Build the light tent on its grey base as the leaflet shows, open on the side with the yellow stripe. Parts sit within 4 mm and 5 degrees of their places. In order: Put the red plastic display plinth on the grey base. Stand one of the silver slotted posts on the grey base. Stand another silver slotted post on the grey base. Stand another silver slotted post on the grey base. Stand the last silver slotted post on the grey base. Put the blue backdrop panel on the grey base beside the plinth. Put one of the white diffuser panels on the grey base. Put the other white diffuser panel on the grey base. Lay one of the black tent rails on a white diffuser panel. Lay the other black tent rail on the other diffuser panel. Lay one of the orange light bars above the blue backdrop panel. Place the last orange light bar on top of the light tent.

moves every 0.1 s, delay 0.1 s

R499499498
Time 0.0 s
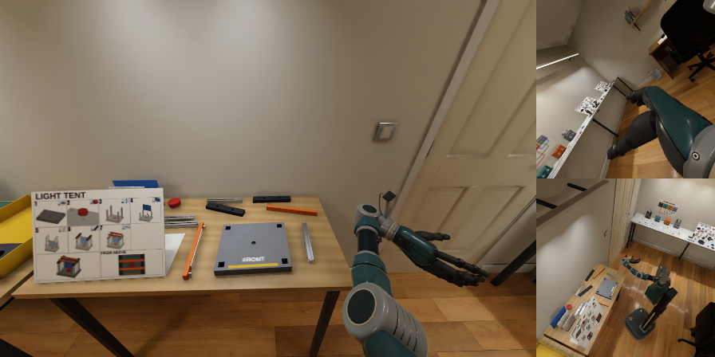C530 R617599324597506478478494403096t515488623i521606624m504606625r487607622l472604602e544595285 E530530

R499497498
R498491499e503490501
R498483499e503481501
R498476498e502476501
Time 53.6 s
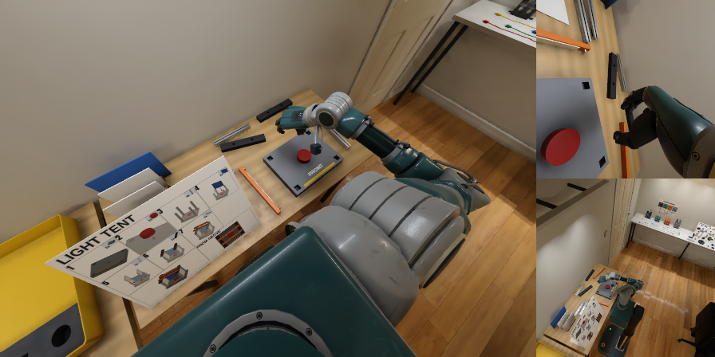C564 R516629366510592538404499529044t515517625i524576625m506576626r490540566l479539560e595595284 E465563

R466487517489507501500e478487548
R464493513491509500500m500502500r500500501e467507538
R459498509493511498500e456525531
R454502507495513496500e447531528
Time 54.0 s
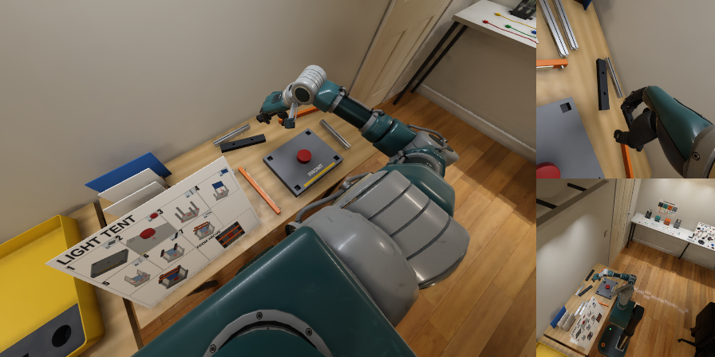C564 R501626372514597521408504540042t515519625i524575625m506575625r490540566l479539560e585590306 E465563

R449507508499515496500e441531524
R447512510503516496500l500501500
R447517512507517497500
R448519514509517498500
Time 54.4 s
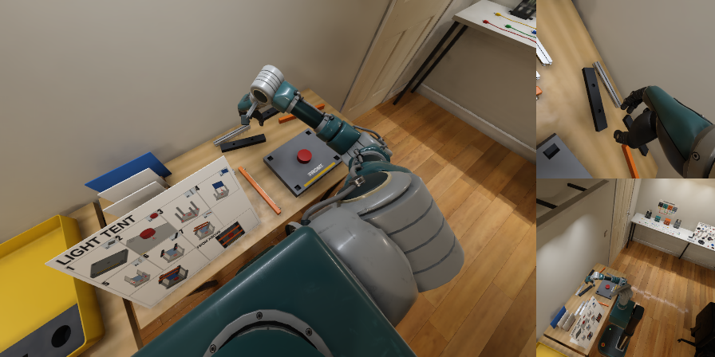C564 R480630377524596516420510559042t515518625i524575626m506576625r490540566l479539560e561602317 E465563

R450521515511516499500
R453523515512515499500
R460527513510514499500
R469530509508510499500
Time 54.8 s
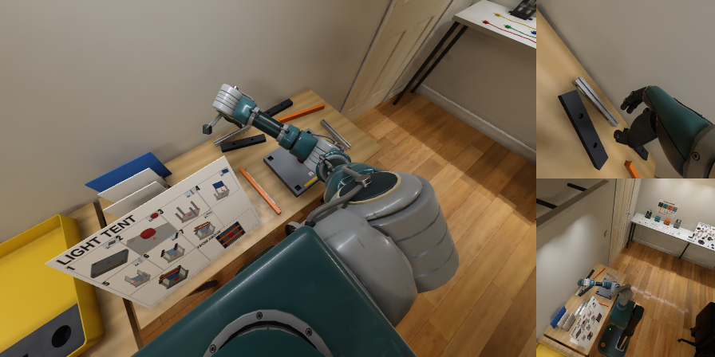C564 R461639384531592523436503577042t515518625i524575626m506576625r490540566l479539560e537610319 E465563

R484529504505505499500
R496523501
R502513500
hold
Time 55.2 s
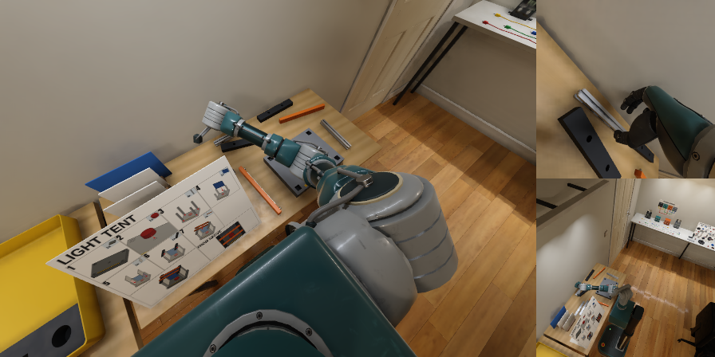C564 R455648386534591525442499581042t515518625i524575626m506575625r490540566l479539560e527613316 E465563

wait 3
Rm500500501
R500499498
hold
hold
R502506499
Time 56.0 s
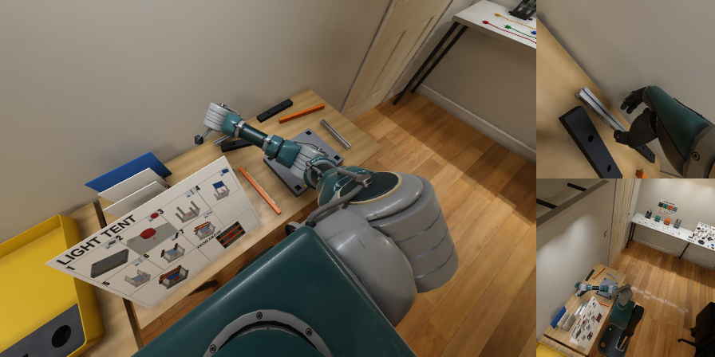C564 R455650386533591525442499581042t515518625i524575626m506575626r490540566l479539560e527614316 E465563

R504513499500501500500
R503519499
R501519499
R500518499
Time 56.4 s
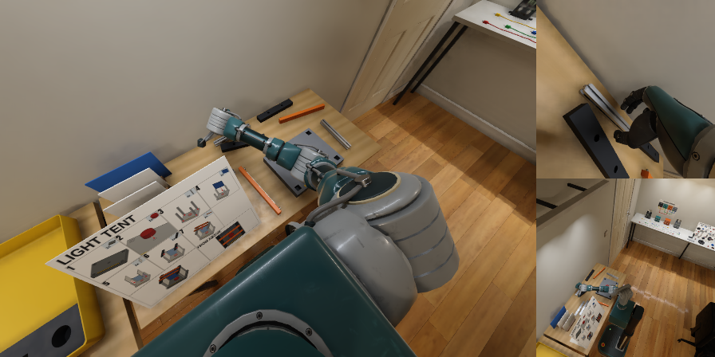C564 R456654386534591525442499582042t515518625i524575626m506575626r490540566l479539560e527615315 E465563

R500514499
R499509498
R499503498
hold
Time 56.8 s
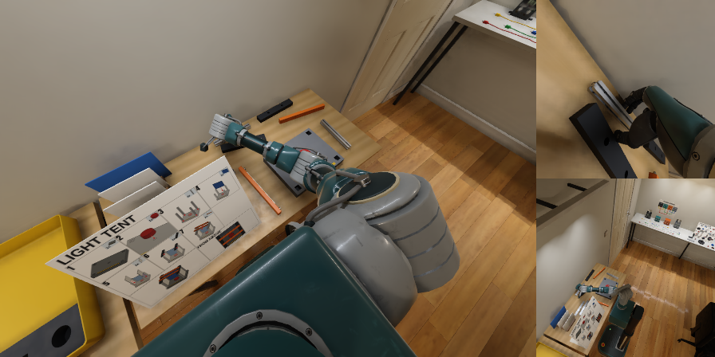C564 R456661386534591525442499582042t515518625i524575626m506575626r490540566l479539560e527616313 E465563

hold
Rt500505500i500495500m500494500
hold
Rt500505500i500494500m500494500
Rt500505500i500494500m500499499
